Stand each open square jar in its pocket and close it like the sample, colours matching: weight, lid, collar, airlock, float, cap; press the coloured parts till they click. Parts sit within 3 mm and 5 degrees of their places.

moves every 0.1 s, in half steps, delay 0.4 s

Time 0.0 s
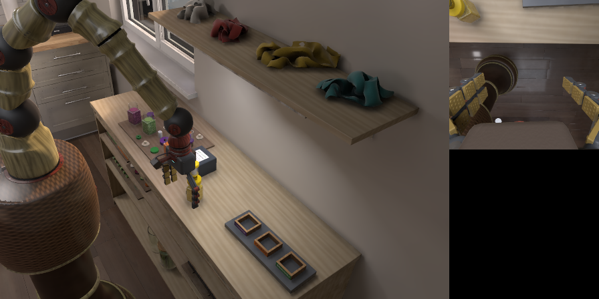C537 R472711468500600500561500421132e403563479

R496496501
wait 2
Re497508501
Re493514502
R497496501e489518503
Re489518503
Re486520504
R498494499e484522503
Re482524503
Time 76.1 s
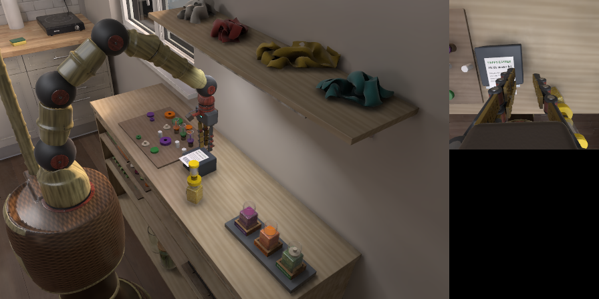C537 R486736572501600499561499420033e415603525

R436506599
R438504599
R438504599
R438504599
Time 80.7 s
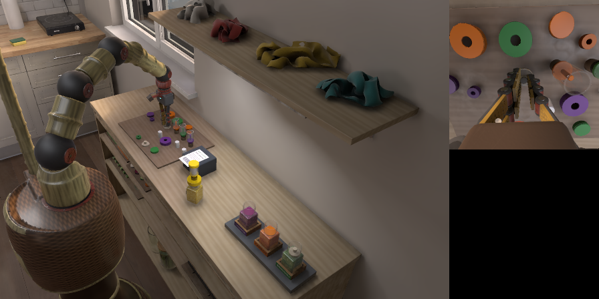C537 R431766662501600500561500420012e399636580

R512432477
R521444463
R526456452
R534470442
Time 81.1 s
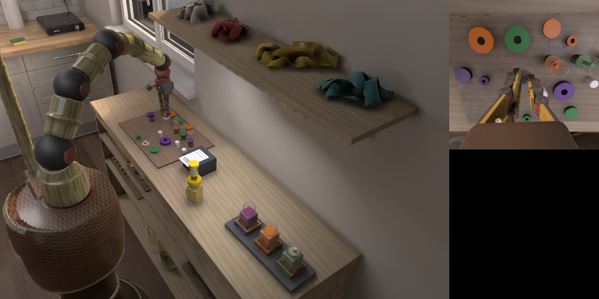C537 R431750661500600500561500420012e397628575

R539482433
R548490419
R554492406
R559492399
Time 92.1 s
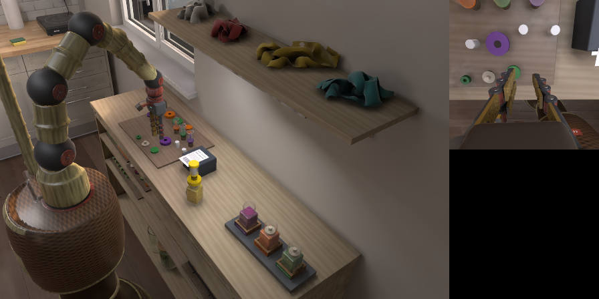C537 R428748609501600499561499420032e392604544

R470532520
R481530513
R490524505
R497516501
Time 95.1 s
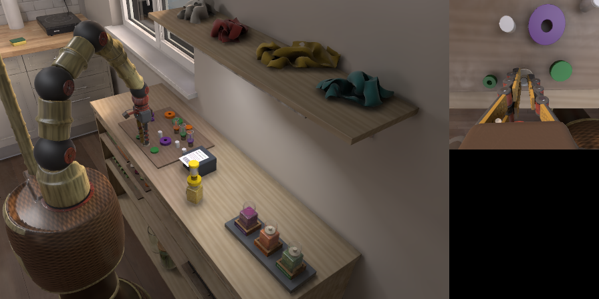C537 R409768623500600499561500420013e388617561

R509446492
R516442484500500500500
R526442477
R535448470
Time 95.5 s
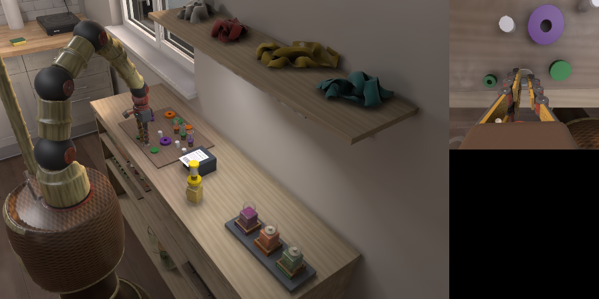C537 R410767623500600500561500420012e388616561

R547456461
R557460456
R568466447
R576468441
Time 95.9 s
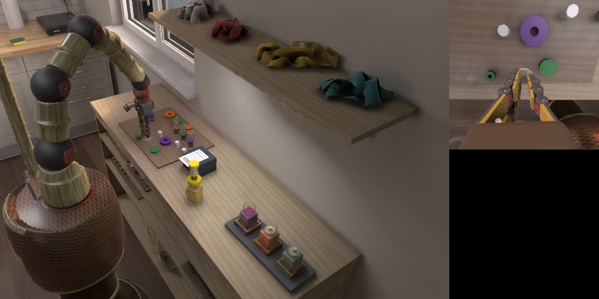C537 R413756620500600500561500420012e388610554

R585476433
R590480431
R593484428
R596484426
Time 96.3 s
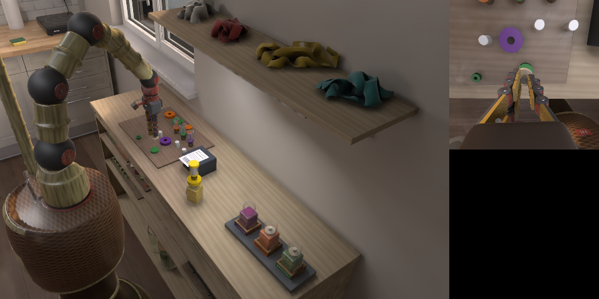C537 R426749611499600500561500420012e391605546

R597484424
R595484424
R593486421
R591486421
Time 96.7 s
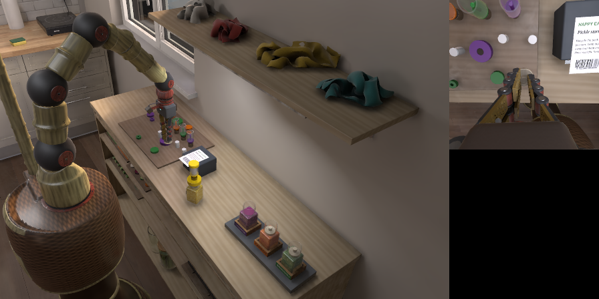C537 R444746597499600500561501420012e398603538

R588486418
R587484415
R584484410
R581484409
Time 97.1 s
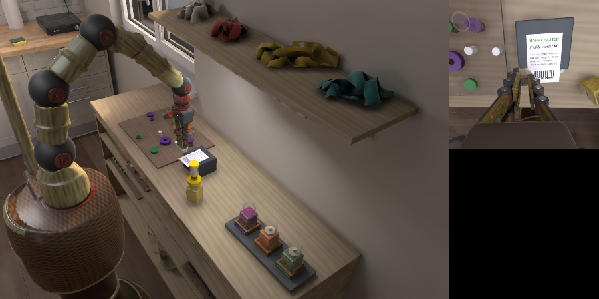C537 R463743582499600500561501420012e405602531

R578486406
R574486404
R572486402
R569484400
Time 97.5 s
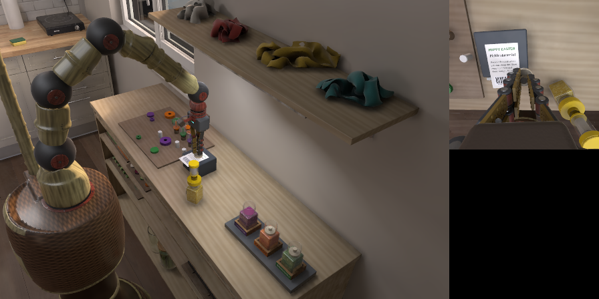C537 R481740565499600500561501420012e412602524

R565484399
R563484399
R562486396
R562484396
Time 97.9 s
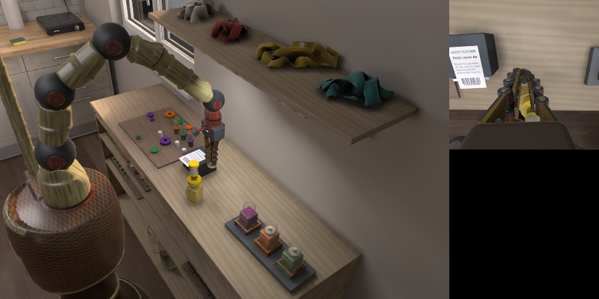C537 R496738546499600500561501420012e419603516

R559486397499500497500
R558486401
R554488406
R551488416
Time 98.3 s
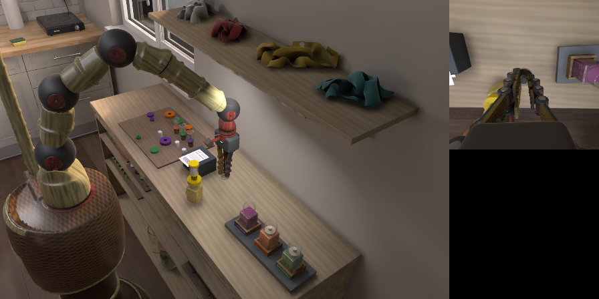C537 R509735525499600500561501420012e425604508

R541492427
R535494438
R527498450
R521500463
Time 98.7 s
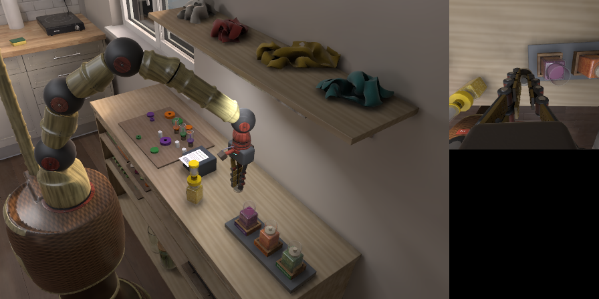C537 R521733505500600500561501420012e431607499

R513502475
R506504487
R499502496
hold
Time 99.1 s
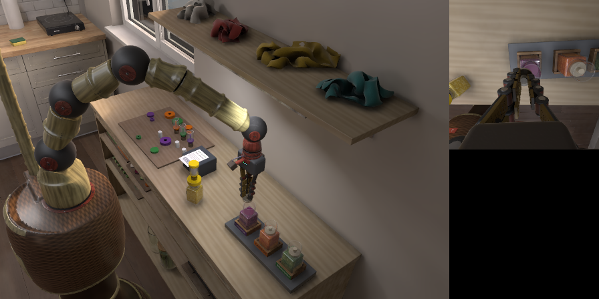C537 R528733493500600500561500420012e436611493

hold
hold
R498496499
hold
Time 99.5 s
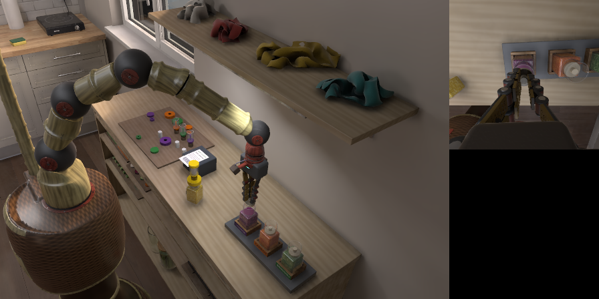C537 R530735490500600500561500420012e438613492

R497496501
R495496503
hold
hold
hold
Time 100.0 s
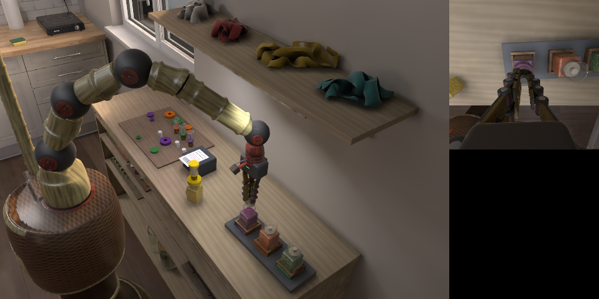C537 R530734490500600500561500420012e438613492

R497506501
R497516501
R496522501500498500500
R497518501
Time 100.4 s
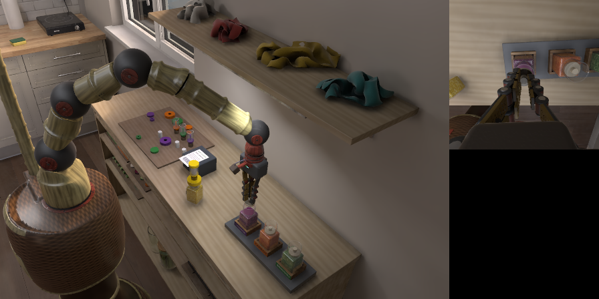C537 R530734491500600500561500420012e438612492

R496512501
R496506501500500500511
hold
R498498499
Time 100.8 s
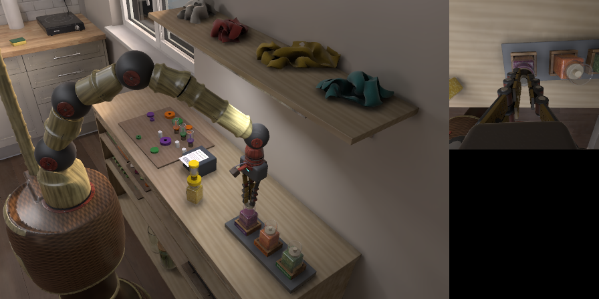C537 R530738491500600500561500421012e439614492

hold
hold
hold
hold
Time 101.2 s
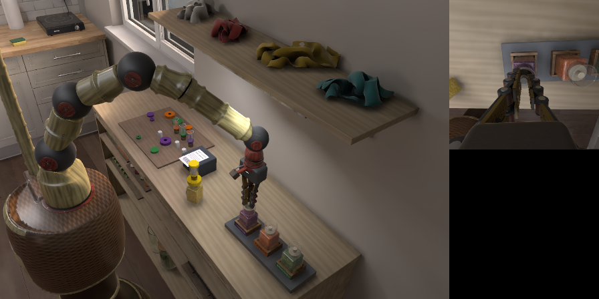C537 R530740491500600500561500421013e440615492

hold
R493494508501500498540
R487490519501500498540
R478490541500500500540
R469490561500498500540
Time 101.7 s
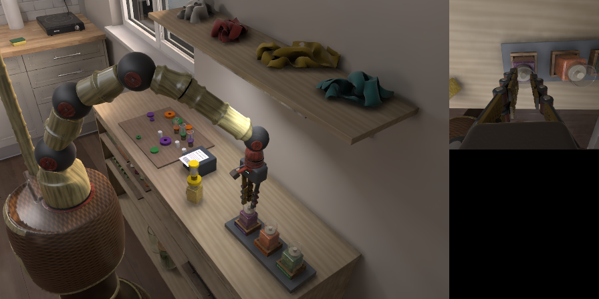C537 R530740491500600500561500421023e440615492

R458494583500494500540
R451496598500492500540
R447496605500490500540
R446494606502490501500
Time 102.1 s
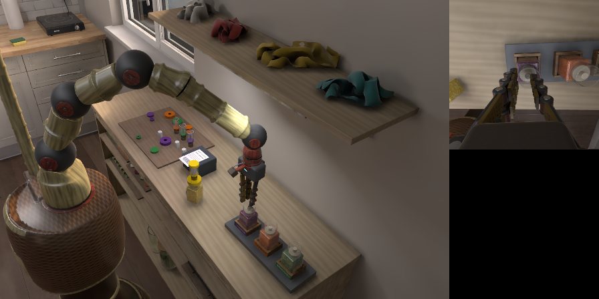C537 R528739494500600500561500421024e438613494

R446494606502488501500
R446496606502488501500
R447496609502488501500
R447496609501486503500
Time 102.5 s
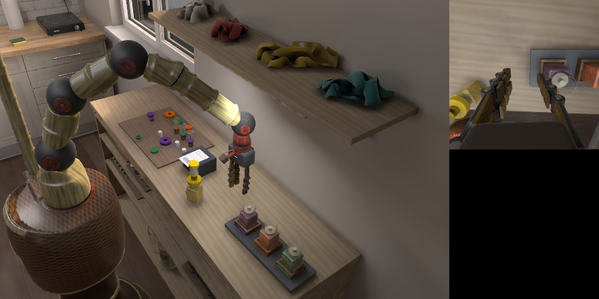C537 R519739513500600499565499424054e433609502

R447494609500486500500
R446496606500486500500
R446496606502484501500
R446494606502484501500
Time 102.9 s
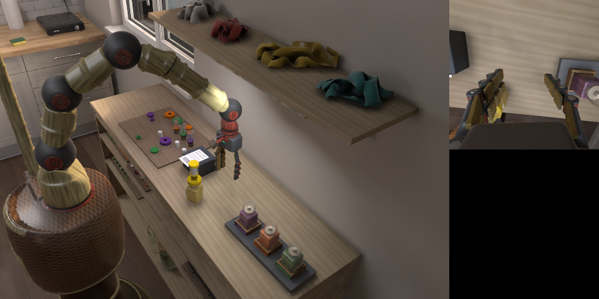C537 R509739535500600500571499430076e427607511

R448494607502484501500
R448494607502484501500
R448496605502484501500
R448496605502484501500
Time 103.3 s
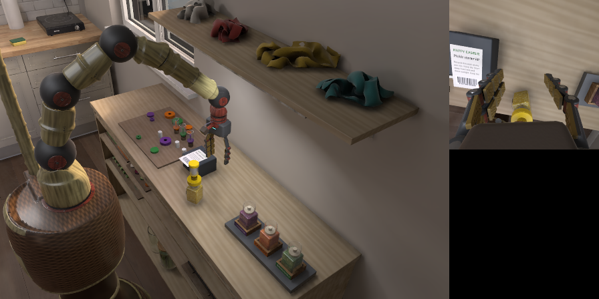C537 R498738557500600499578499437076e422606521

R448496605502484501500
R448496605502482501500
R448498605502482501500
R449498603501484503500
